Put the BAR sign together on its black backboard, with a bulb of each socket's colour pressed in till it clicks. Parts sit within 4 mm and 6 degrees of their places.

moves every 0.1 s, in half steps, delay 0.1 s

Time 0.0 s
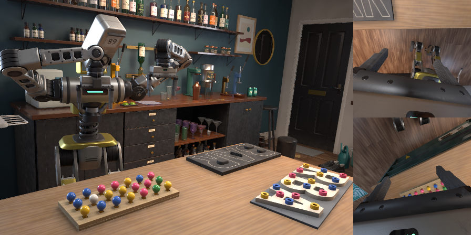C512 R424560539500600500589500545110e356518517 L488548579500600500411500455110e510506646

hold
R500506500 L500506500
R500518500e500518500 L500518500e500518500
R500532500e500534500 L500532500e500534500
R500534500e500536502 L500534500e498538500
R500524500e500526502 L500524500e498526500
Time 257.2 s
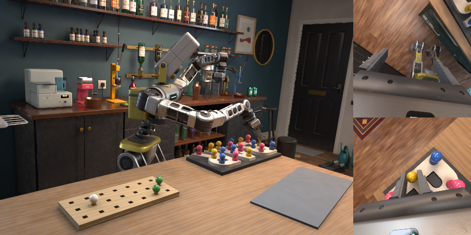C512 R622606630557582511519500402025e537575577 L568555693500600500469500405110e536513757

R500518500
R500526500
R500538500
R500548500
R500554500
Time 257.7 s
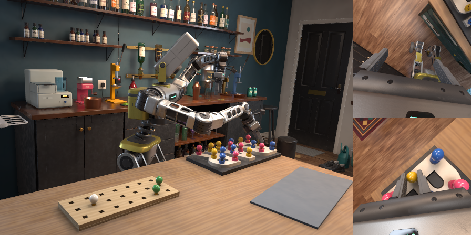C512 R622608630559580511519500402025e536576577 L568555693500600500469500405110e536513757

R500536500
R500518500
R500514500
R500512500
hold
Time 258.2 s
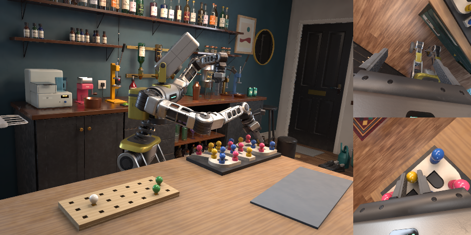C512 R622608630558581511519500402025e537576577 L568555693500600500469500405110e536513757

hold
R500508500
R500504500
R500502500
R500502500500500504535
hold
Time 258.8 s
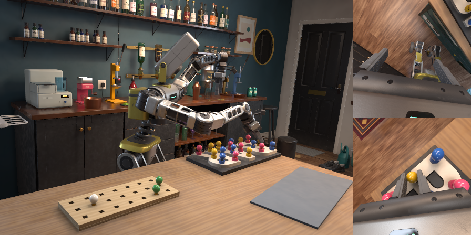C512 R622608630557581511519500402025e537576577 L568555693500600500469500405110e536513757

hold
R500500500500500500500
R500496500
R500482500
R500464500
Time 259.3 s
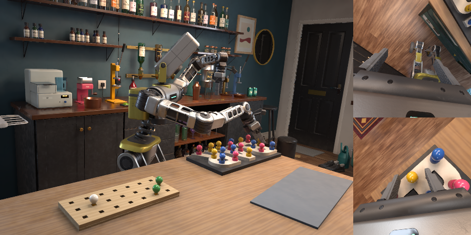C512 R622607630556582511519500402060e537575577 L568555693500600500469500405110e536513757

R494444500
R484430497498500502500
R460424492498500510500
R436430488497500520500
R419436485495500524500
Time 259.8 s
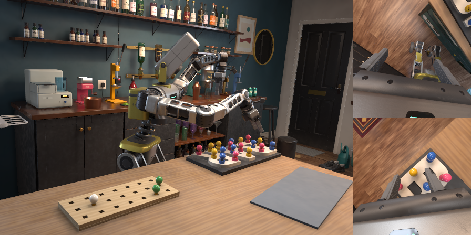C512 R613589628550586510519500402060e538566574 L568555693500600500469500405110e536513757

R413442483495500526500
R417450483495500526500
R425458487495500522500e495464484
R442466490497500518500e491458482
R458476492499500514500e491460484
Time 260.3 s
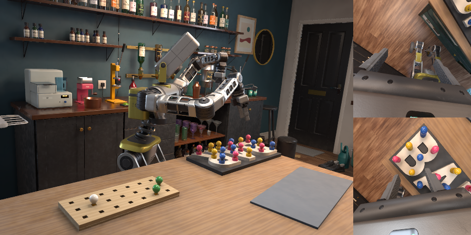C512 R594577625533594506519500402060e536558570 L568555693500600500469500405110e536513757

R478490495e496478492
hold
hold
hold
hold
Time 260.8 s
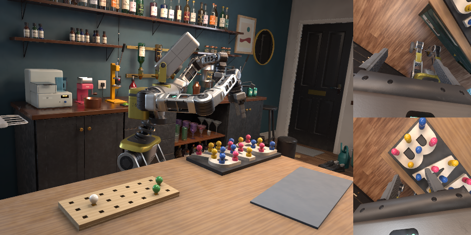C512 R590575624529596506519500402060e535553568 L568555693500600500469500405110e536513757

R500500500
hold
hold
hold
hold
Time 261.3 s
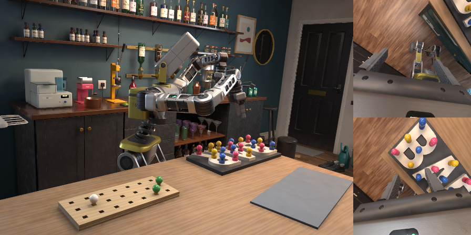C512 R590575624529596506519500402060e535553568 L568555693500600500469500405110e536513757

hold
hold
hold
hold
hold
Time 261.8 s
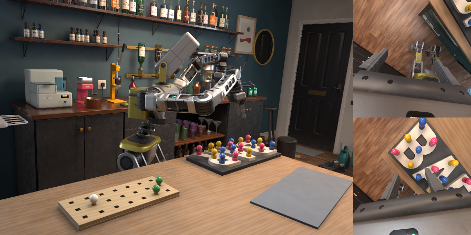C512 R590575624529596506519500402060e535553568 L568555693500600500469500405110e536513757

done
